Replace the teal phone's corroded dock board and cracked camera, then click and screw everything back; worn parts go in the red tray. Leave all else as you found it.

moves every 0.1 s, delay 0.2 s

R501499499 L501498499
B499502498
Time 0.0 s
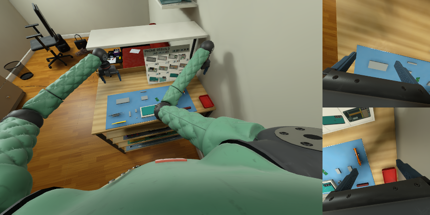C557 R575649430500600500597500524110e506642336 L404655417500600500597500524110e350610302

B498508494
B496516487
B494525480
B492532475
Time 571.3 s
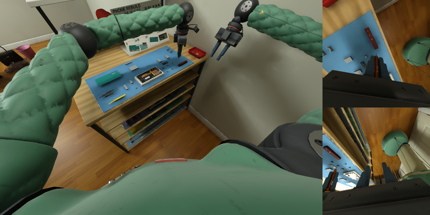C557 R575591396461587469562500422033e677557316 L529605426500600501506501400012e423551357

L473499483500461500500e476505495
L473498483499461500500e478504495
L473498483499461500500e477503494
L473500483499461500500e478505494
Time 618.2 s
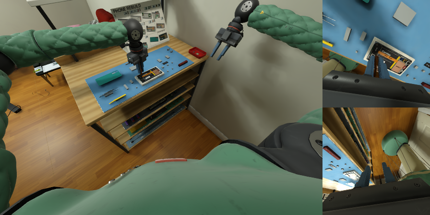C557 R576591396461587469562500422033e678557316 L469610390500600500551500586012e358553330

L500498499500464499500
L499498499500482500500
L499499499500493500500
hold
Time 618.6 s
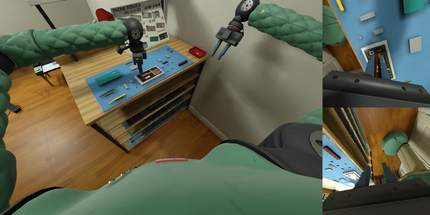C557 R576591396461587469562500422033e678556316 L470609390500600500483500599012e358552330

hold
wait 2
L499500498
L499502498500505500500
L499502499500525500500
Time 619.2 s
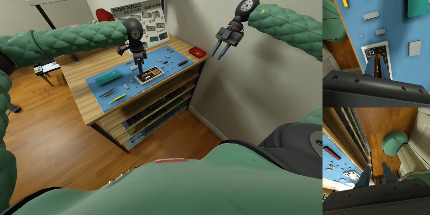C557 R576591396461587469562500422033e678556316 L470609390500600500477500597012e358553330

L499501499500544500500
L499501499500554500500e504500503
L500501499500556500500
L500501499500557500500
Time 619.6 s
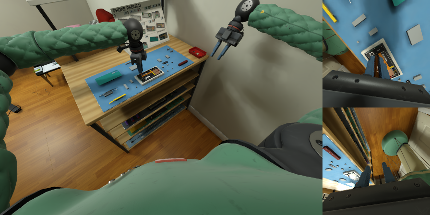C557 R576591396461587469562500422033e678556316 L469610390500600500521500598012e358553330

L500501499500557500500e504503503
L499501499500556500500
L500501499500556500500e502501502
L500501499500556500500
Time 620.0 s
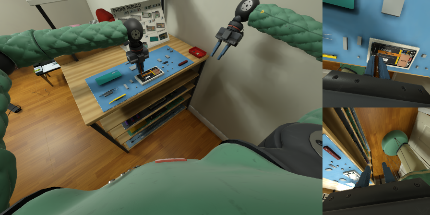C557 R576591396461587469562500422033e678557316 L470610390500600500586500550012e358552330

L500501499500556500500
L500501499500557500500e504503503
L500501499500557499500
L500501499500556499500e502501502
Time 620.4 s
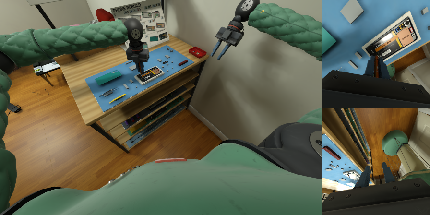C557 R576590396461587469562500422033e678556316 L470609390499600500595501470012e358552330

L500501499500557500500
L500501498500557500500
L500501498500556500500e502503502
L499501498500556500500
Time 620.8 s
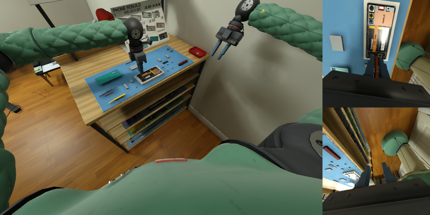C557 R576590396461587469562500422033e678556316 L470609390499600500542500409012e358551331

L499501498500556500500
L499501498500555500500e503502503
L499501498499557500500
L499501498499557500500
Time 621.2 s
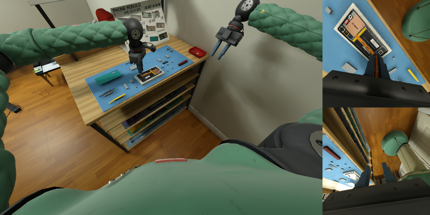C557 R576590396461587469562500422033e678556316 L470609390500600501462501407012e358551330

L500501498500555500500e504503504
L500501498500555500500
L499501498500556500500
L499501498499556500500e503503503
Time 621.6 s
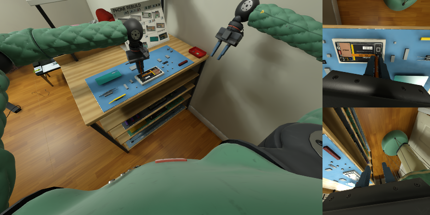C557 R576591396461587469562500422033e678556316 L470610390500600501406500466012e358551330

L499501498499557501500
L499501499500555501500
L499501499500554500500e503503503
L499501499500540500500
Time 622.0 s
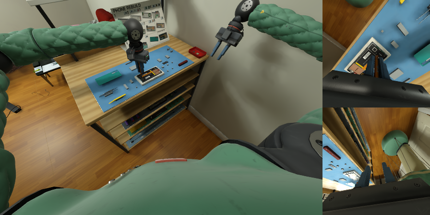C557 R576591396461587469562500422033e678556316 L470610390499600501411499546012e358551330

L499501499500525500500
L499501499500512500500
hold
hold
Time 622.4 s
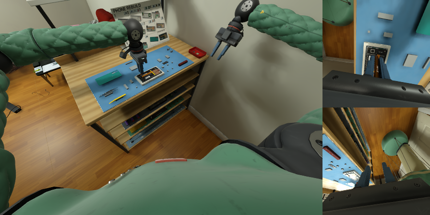C557 R576591396461587469562500422033e678557316 L470610390500600500445500584012e358551330

L499495499
L500490499500499500500
L504487502500495500500
L510488505500490500500
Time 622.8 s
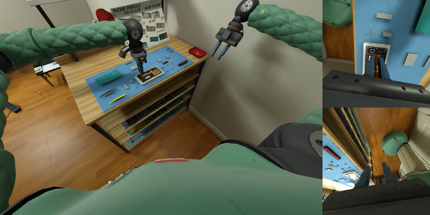C557 R576591396461587469562499422033e678556316 L470609390500600500446500584012e358551330

L521492511500482500500e524497517
L532496518500472500500e534498523
Re497502505 L539499523500466500500e543501527
L543498526500462500500e548501528
